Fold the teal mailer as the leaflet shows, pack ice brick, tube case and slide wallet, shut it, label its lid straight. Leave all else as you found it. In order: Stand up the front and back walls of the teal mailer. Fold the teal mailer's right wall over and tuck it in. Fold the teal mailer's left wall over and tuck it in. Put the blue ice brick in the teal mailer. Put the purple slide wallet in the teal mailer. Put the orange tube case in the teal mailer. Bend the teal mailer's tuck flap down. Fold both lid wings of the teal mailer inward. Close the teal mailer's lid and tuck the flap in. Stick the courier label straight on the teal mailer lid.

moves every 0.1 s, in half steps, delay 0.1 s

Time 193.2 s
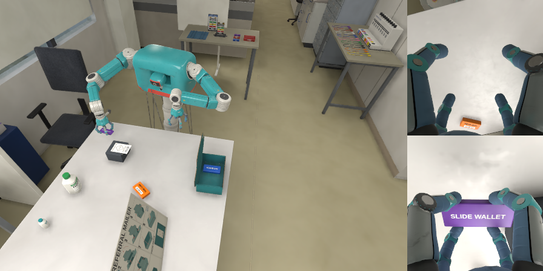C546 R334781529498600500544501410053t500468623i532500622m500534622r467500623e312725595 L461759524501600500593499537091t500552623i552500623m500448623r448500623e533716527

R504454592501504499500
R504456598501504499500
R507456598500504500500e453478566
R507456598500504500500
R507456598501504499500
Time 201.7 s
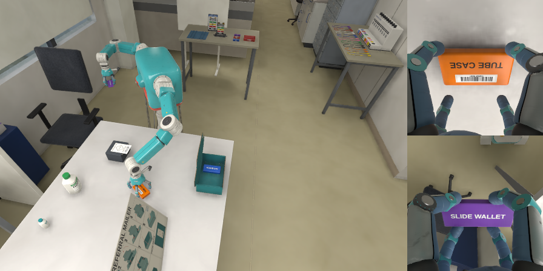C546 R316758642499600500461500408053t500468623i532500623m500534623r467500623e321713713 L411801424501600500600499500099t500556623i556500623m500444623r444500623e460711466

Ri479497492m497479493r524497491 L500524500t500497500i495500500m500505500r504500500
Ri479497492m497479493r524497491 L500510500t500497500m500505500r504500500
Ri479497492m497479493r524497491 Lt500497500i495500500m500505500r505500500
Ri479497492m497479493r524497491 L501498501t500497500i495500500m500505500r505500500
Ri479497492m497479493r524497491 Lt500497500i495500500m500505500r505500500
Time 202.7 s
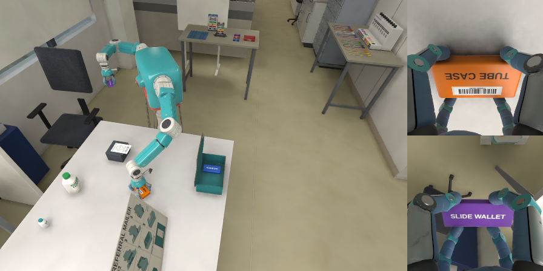C546 R316758642499600500461500408053t500468623i532500623m500534623r467500623e321713713 L411806424501600500600499500084t500549623i549500623m500451623r453500623e459716466

Ri479497492m497479493r524497491 Lt500483498i473500495m500528494r527500495
Ri479497492m496479493r524497491 L500488500m500526495r525500495
Ri479497492m496479493r524497491 L500474500
Ri479497492m496479493r524497491 L501452501
Ri479497492m496479493r524497491 L501432501
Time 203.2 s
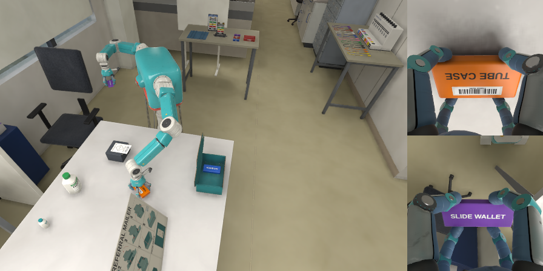C546 R316758641499600501461500408053t500468623i532500623m500534623r467500623e321713713 L411802424501600500600499500079t500547623i546500623m500455623r455500623e459715466

Ri479497492m496479493r524497491 L501416504
Ri479497492m496479493r524497491 L497410511500502500500
Ri479497492m496479493r524497491 L489420528500504500500
Ri479497492m496479493r524497491 L480436551500506500500
Ri479497492m496479493r524497491 L469454573500508500500
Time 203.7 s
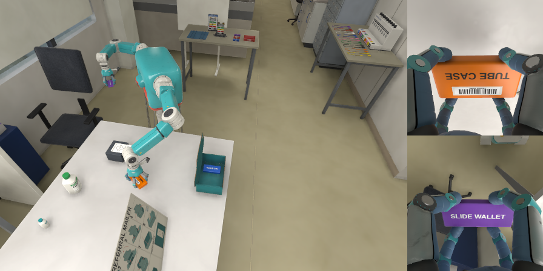C546 R316758641499600501461500408053t500468623i532500623m500534623r467500623e321713713 L409782428500600500600500498079t500547623i546500623m500455623r455500623e463700467

Ri479497492m496479493r524497491 L461468586500510500500
Ri479497492m496479493r524497491 L456474592503512500500
Ri479497492m496479493r524497491 L457476593503512500500
Ri479497492m496479493r524497491 L457476593500512500500
Ri479497492m496479493r524497491 L457474593500512500500e486508494
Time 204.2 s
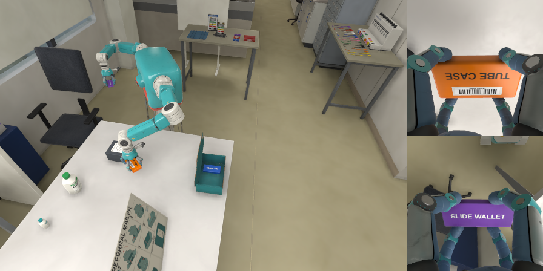C546 R316758641499600501461500408053t500468623i532500623m500534623r467500623e321713713 L398774452501600500599499488079t500547623i546500623m500455623r455500623e463692469

Ri479497492m496479493r524497491 L457476593500512500500e480516491
Ri479497492m496479493r524497491 L457476593500512500500
Ri479497492m496479493r524497491 L457476593503512500500
Ri479497492m496479493r524497491 L457474593501512501500
Ri479497492m496479493r524497491 L459476592500512500500
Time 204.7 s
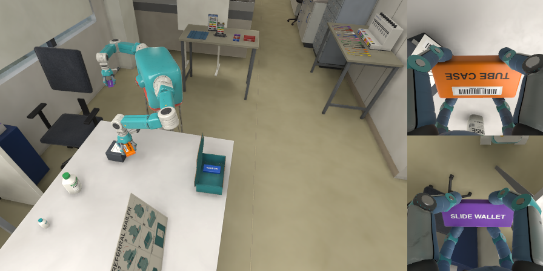C546 R316758642499600501461500408053t500468623i532500623m500534623r467500623e321713713 L386768477500600500597500477079t500547623i546500623m500455623r455500623e457698466

Ri479497492m496479493r524497491 L459476592500512500500
Ri479497492m496479493r524497491 L456476592500512500500
Ri479497492m496479493r524497491 L456474592500512500500
Ri479497492m496479493r524497491 L457474590500512500500
Ri479497492m496479493r524497491 L461476586501512501500
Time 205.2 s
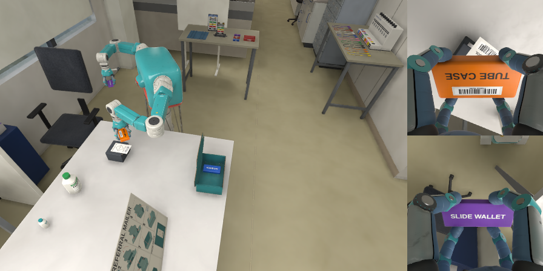C546 R316758641499600501461500408053t500468623i532500623m500534623r467500623e321713713 L374762502500600499594500467079t500547623i546500623m500455623r455500623e438712464

Ri479497492m496479493r524497491 L469480571501510501500
Ri479497492m496479493r524497491 L479486552501506499500
Ri479497492m496479493r524497491 L489492528
Ri479497492m496479493r524497491 L496494510500502500500
Ri480497492m496479493r524497491 L501496501
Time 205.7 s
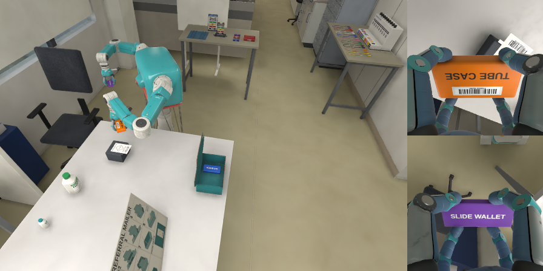C546 R316758642499600500461500408053t500468623i532500623m500534623r467500623e321713713 L367758516501600500592499461079t500547623i546500623m500455623r455500623e419718467

Ri480497492m496479493r524497491
Ri480497493m496479493r524497491
Ri480497493m496479493r524497491
Ri480497493m496479493r524497491 B500500502
Ri480497493m496479493r524497491 B500500512
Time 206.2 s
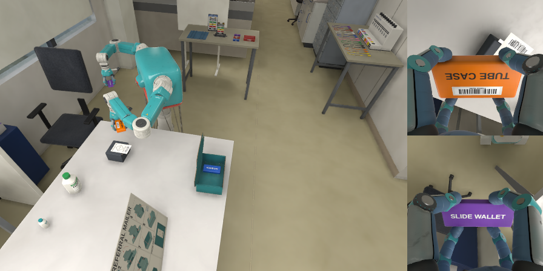C546 R316758641499600500461500408053t500468623i532500622m500534623r467500623e321713713 L367758516500600500592500460079t500547623i546500623m500455623r455500623e419718467

Ri480497493m496479493r524497491 B500500527
Ri480497493m496479493r524497491 B500501543
Ri480497493m496479493r524497491 L504498499 B500502555
R500498497i480497493m496479493r524497491 B500503564
Ri480497493m496479493r524497491 L501498499500498500500 B500505570
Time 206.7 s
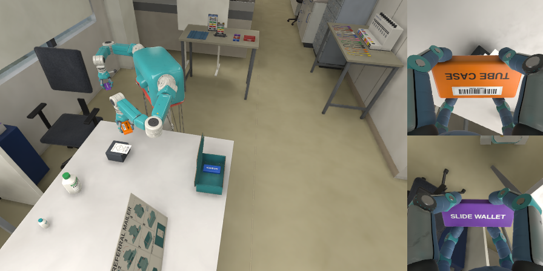C546 R312758628499600500473500404053t500468623i532500622m500534623r467500623e310713702 L380758511501600500596499473079t500547623i546500623m500455623r455500623e435718469

Ri480497493m496479493r524497491 B500507571
Ri480497493m496480493r524497491 B501509567
R500498500i480496493m496480493r524497491 Li475499496m499525495r524499496 B501511561
Ri480496493m496480493r524497491 Li475499496m499525495r524499496 B500513549
Ri480496493m496480493r524497491 Li475499496m499525495r524499496 B499515534
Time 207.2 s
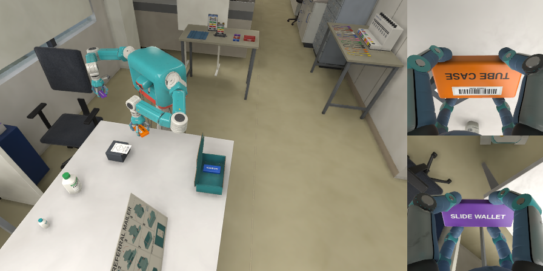C546 R310758602499600500498500400053t500468623i532500622m500534623r467500623e289713672 L404758505500600500600500498079t500547623i546500623m500455623r455500623e468718478

Ri480496493m496480493r524497491 L499496501i475499495m499525495r524499495 B499516521
Ri480496493m496480493r524496491 Li475499495m499525495r524499495
R503496503i480496493m496480493r524496491 Li475499495m499525495r524499495 B496518498
Ri480496493m496480493r524496491 L501496504500502500500i476499495m499525495r524499495 B491518492
Ri480496493m496480493r524496491 Li476499496m499525495r524499495 B486517493
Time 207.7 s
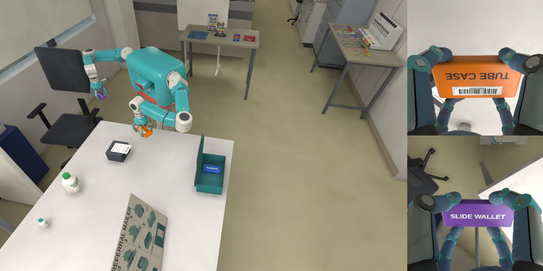C546 R310758599499600501500501400053t500468623i532500622m500534623r467500623e285713665 L406758504501600500600499501079t500547623i546500623m500455623r456500623e475718482

R503496506i480496493m496480493r524496491 Li476499496m499525495r524499495 B481516498
Ri480496493m496480493r524496491 Li476499496m499525495r524499495 B477514498
Ri480496493m496480493r524496491 L501496501i475499496m499525495r524499495 B473513495
Ri480496493m496480493r524496490 Li475499496m499525495r524499495 B469512491
Ri480496493m496480493r524496490 Li475499495m499525495r524499495 B464510486
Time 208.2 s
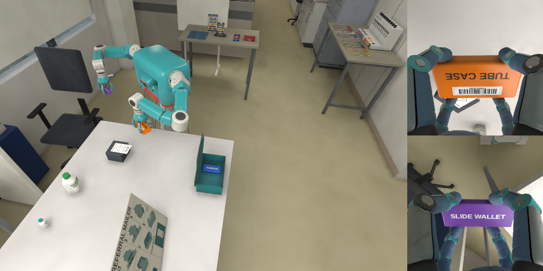C546 R318758617499600500491500400053t500468623i532500622m500534623r467500623e299713684 L405758513501600500599499490079t500547623i546500623m500455623r456500623e470718483

Ri480496493m496480493r524496491 Li475499495m499525495r524499495 B460508482
Ri480496493m496480493r523496491 Li475499495m499525495r524499495 B457506479
Ri480496493m496480493r523496491 Li475499495m499525495r524498495 B454504474
R501498501i480496493m496480493r523496491 L500498500i475499495m499525495r524498495 B450503467
R501498501i480496493m496480493r523496491 Li475499495m499525495r524498495 B446501460
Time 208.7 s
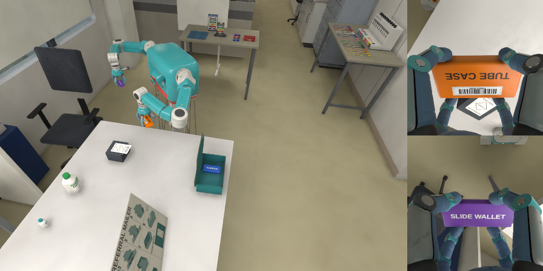C546 R338758645499600500476500403053t500468623i532500622m500534623r467500623e328713713 L409758529501600500597499476079t500547623i546500623m500455623r456500623e468718489

Ri480496493m496480493r523496491 Li475499495m499525495r524498495 B444500453
R503496503i480496493m495480493r523496491 L503496503i475499495m499525495r524498495 B441499443
Ri480496493m495480493r523496491 Li475499495m499525495r524498495 B439498435
Ri480496493m495480493r523496491 L499498501i475499495m499525495r524498495 B437498427
Ri480496493m495480493r523496491 Li475498495m499525495r524498495 B435498417
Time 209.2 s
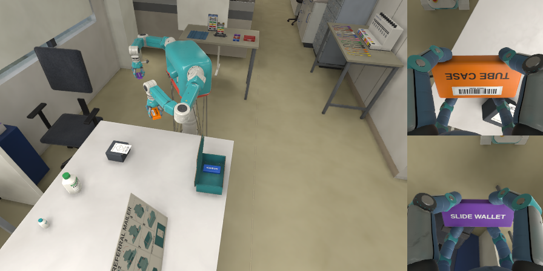C546 R368758674499600500461500408053t500468623i532500622m500534623r467500623e372713745 L419758548501600500592499461079t500547623i546500623m500455623r456500623e472718500

R501498501i480496493m495480493r523496491 Li475498495m499525495r524498495 B433497412
Ri480496493m495480493r523496491 Li475498495m499525495r524498495 B431497405
Ri480496493m495480493r523496491 Li475498496m499525495r524498495 B429498396
Ri480496493m495480493r523496491 Li475498496m499525495r524498495 B427498392
R500498500500502500500i480496493m495480493r523496491 Li475498495m498525495r524498495 B425498391
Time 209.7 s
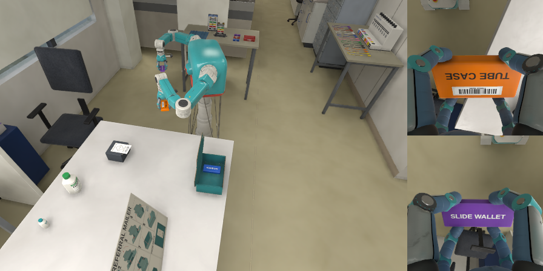C546 R419758709500600500438500421053t500468623i532500622m500534623r467500623e435713773 L435758574501600500578499438079t500547623i546500623m500455623r456500623e473718512

Ri480496493m495480493r523496491 L500498500i475498495m498525495r524498495 B423498390
R501496499i481496493m495480493r523496491 Li475498495m498525495r524498495 B421497390
Ri481496493m495480493r523496491 Li475498495m498525495r524498495 B420496390
Ri481496493m495480493r523496491 Li475498495m498525495r524498495 B421495390
Ri480496493m495480493r523496491 Li475498495m498525495r524498495 B421495390
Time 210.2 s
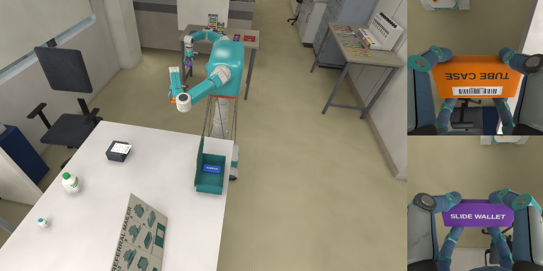C546 R480758730500600500417500444053t500468623i532500622m500534623r467500623e514713787 L455758596500600500557499418079t500547623i546500623m500455623r456500623e473718526

Ri480496493m495480493r523496491 Li475498495m498525495r524498495 B422494389
Ri480496493m495480493r523496491 Li475498495m498525495r524498495 B424494390
Ri481496494m495480494r523496492 Li475498495m498525495r524498495 B426493391
Ri481496494m495480494r523496492 Li475498495m498525495r524498495 B427493392
Ri481496493m495480493r523496491 Li475498495m498525495r524498495 B429493393
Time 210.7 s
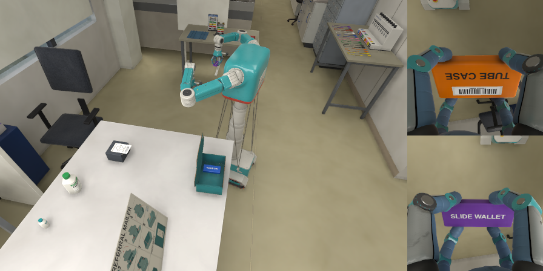C546 R544758732500600501405500470053t500468623i532500622m500534623r467500623e593713777 L482758611500600499530499405079t500547623i546500623m500455623r456500623e478718539

Ri480496493m495480493r523496491 Li475498495m498525495r524498495 B432491396
Ri480496493m495480493r523496491 Li475498495m498525495r524498495 B435491397
Ri480496493m495480493r523496491 Li475498495m498525495r524498495 B438491399
Ri480496493m495480493r523496491 Li475498495m498525495r524498495 B440491401
Ri480496493m495480493r523496491 Li475498495m498525495r524498495 B442491405
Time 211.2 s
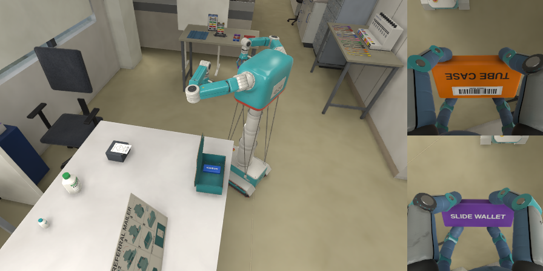C546 R600758719500600501400500496053t500468623i532500622m500534623r467500623e660713748 L508758618500600499504499400079t500547623i546500623m500455623r456500623e486718549

Ri480496493m495481494r523496491 Li475498495m498525495r524498495 B445490409
Ri480496493m495481494r523496491 Li475498495m498525495r524498495 B448490413
Ri481496494m495481494r523496491 Li475498495m498525495r524498495 B451489415
R499498499i481496493m495480493r523496491 L499498499i475498495m498525495r524498495 B454489418
Ri481496493m495481493r523496491 Li475498495m498525495r524498495 B457488423
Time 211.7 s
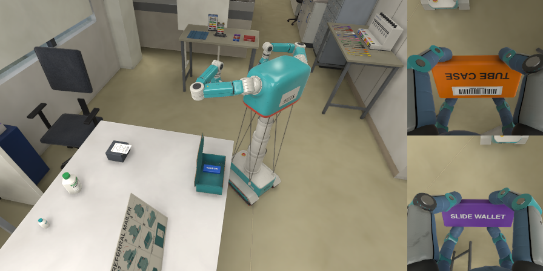C546 R641758698500600501402500517053t500468623i532500622m500534623r467500623e707713713 L530758619500600499483499401079t500547623i546500623m500455623r456500623e494718557

Ri481496493m495481494r523496491 Li475498495m498525495r524498495 B461488428
R499498501i481496493m495481494r523496491 Li475498495m498525495r524498495 B465487432
Ri481496493m495481494r523496491 Li475498495m498525495r524498495 B468487436
Ri481496494m495481494r523496491 Li475498495m498525495r524498495 B472486440
Ri481496494m495481494r523496491 L499496499i475498495m498525495r524498495 B476485446
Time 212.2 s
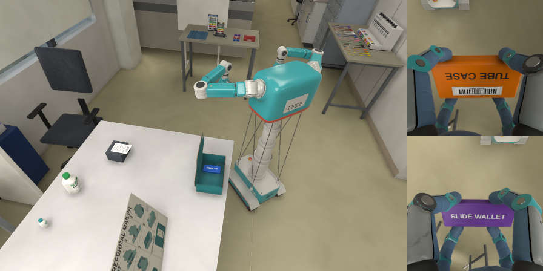C546 R665758679500600501405500531053t500468623i532500622m500534623r467500623e734713683 L544758618500600499469499405079t500547623i546500623m500455623r456500623e500718561

R499498501500498500500i481495493m495481494r523496491 Li475498495m498525495r524498495 B480485451
Ri481495493m495481494r523496491 Li475498495m498525495r524498495 B484484455
Ri481495493m495481494r523496491 Li475498495m498525495r524498495 B489484460
Ri481495493m495481494r523496491 Li475498495m498525495r524498495 B494483469
R499498501i481495493m495481494r523496491 L500498500i475498495m498525495r524498495 B496482481
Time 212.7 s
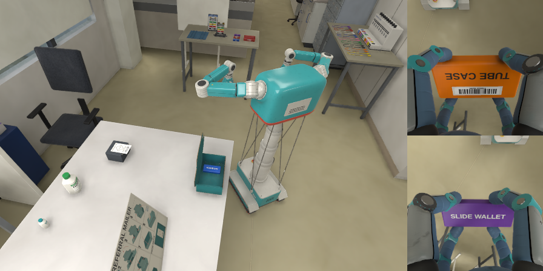C546 R676758670500600501408500539053t500468623i532500622m500534623r467500623e747713667 L551758619500600500461500408079t500547623i546500623m500455623r456500623e502718565

Ri481495493m495481494r523496491 Li475498495m498525495r524498495 B493482492
Ri481495493m495481494r523495491 L499498496i475498495m498525495r524497495 B488482494
Ri481495493m495481494r523495491 Li475498495m498525495r524497495 B482482487
R504496493i481495493m495481494r523495491 Li475498495m498525495r524497495 B477484477
Ri481495493m495481494r523495491 Li475498495m498525495r524497495 B473485474
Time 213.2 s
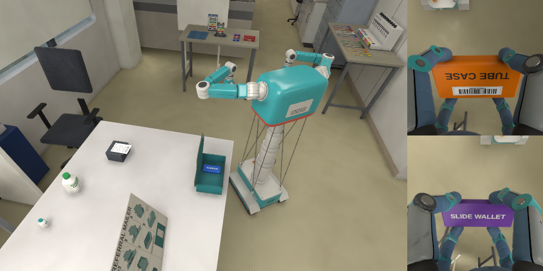C546 R677758666500600501407500538053t500468623i532500622m500534623r467500623e748713663 L552758613500600499462499408079t500547623i546500623m500455623r456500623e504718561

Ri481495493m495481494r523495491 Li475498495m498525495r524497495 B468485471
Ri481495493m495481494r523495491 Li475498495m498525495r524497495 B463486468
Ri481495493m495481494r523495491 Li475498495m498525495r524497495 B458487466
Ri481495493m495481494r523495491 Li475497495m498525495r524497495 B453488465
Ri481495493m495481494r523495491 Li475497495m498525495r524497495 B449489464
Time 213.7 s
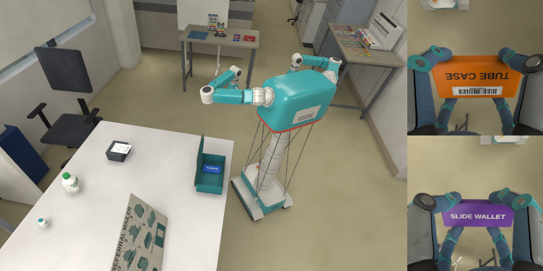C546 R685758649500600500408500539053t500468623i532500622m500534623r467500623e756713646 L560758597500600499461499408079t500547623i546500623m500455623r456500623e511718547

Ri481495493m495481494r523495491 Li475497495m498525495r524497495 B445490463
Ri481495493m495481494r523495491 Li475497495m497525495r524497495 B442491462
Ri481495493m495481494r523495491 Li475497495m497525495r524497495 B438492461
Ri481495493m495481494r523495491 Li475497495m497525495r524497495 B434493460
Ri481495493m495481494r523495491 Li475497495m497525495r524497495 B431494460
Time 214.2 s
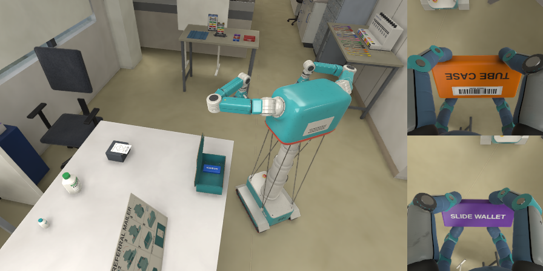C546 R698758623500600500409500542053t500468623i532500622m500534623r467500623e769713616 L571758576500600499458499409079t500547623i546500623m500455623r456500623e521718524

Ri481495493m495481494r523495491 Li475497495m497525495r524497495 B429495460
Ri481495493m495481494r523495491 Li475497495m497525495r524497495 B427496459
Ri481495493m495481494r523495491 Li476497495m497525495r524497495 B424497459
Ri481495493m495481494r523495491 Li476497495m497525495r524497495 B423498459
Ri481495493m495481494r523495491 Li476497495m497525495r524497495 B422499460
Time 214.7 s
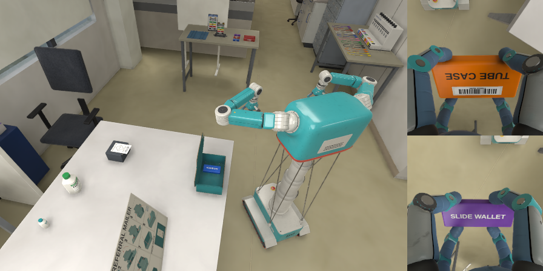C546 R715758583500600500411500546053t500468623i532500622m500534623r467500623e785713576 L586758542500600499453499412079t500547623i546500623m500455623r456500623e533718496

Ri481495493m495481494r523495491 Li476497495m497525495r524497495 B421500461
Ri481495493m495481494r523495491 Li476497495m497525495r524497495 B421500463
Ri481495493m495481494r523495491 Li476497495m497525495r524497495 B421500466
Ri481495493m495481494r523495491 Li476497495m497525495r524497495 B422501467
Ri481495493m495481494r523495491 Li476497495m497525495r524497495 B423501468
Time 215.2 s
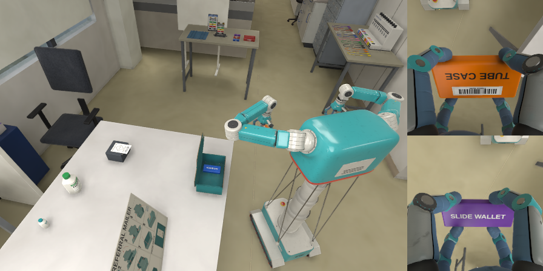C546 R732758540500600500414500552053t500468623i532500622m500534623r467500623e800713530 L600758507500600499448499415079t500547623i546500623m500455623r456500623e544718465

Ri481495493m495481494r523495491 Li476497495m497525495r524497495 B425501470
Ri481495493m495481494r523495491 Li476497496m497525495r524497495 B427501472
Ri481495494m495481495r523495491 Li476497496m497525495r524497495 B429501472
Ri481495494m495481495r523495491 Li476497496m497525495r524497495 B431501474
Ri481495494m495481494r523495491 Li476497496m497525495r524497495 B434502474
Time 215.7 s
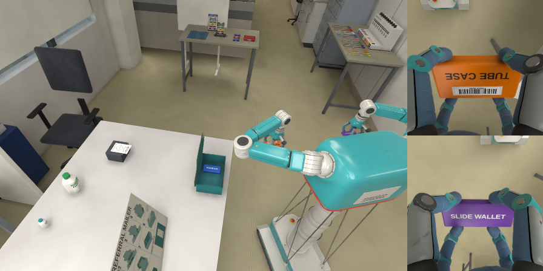C546 R744758503500600500417500556053t500468623i532500622m500534623r467500623e813713485 L611758477500600499444499417079t500547623i546500623m500455623r456500623e553718434

Ri481495494m495481494r523495491 Li476497496m497525495r524497495 B437502475
Ri481495494m495481494r523495491 Li476497496m497525495r524497495 B440501477
Ri481495494m495481494r523495491 Li476497496m497525495r524497495 B443501479
Ri481495494m495481494r523495491 Li476497496m497525495r524497495 B447502478
Ri481495494m495481494r523495491 L500496497i476497496m497525495r524497495 B452502478
